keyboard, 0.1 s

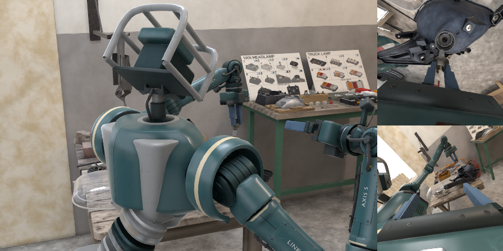R 287 282 972, -43 13 89, 85 38 36, 110. L 179 408 1562, 8 99 -12, 82 0 58, 21. Base. Camera 694, 0 26 97, 100 2 0

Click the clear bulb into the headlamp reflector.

L> a1 f5 w5 k1 q5 l2 x20
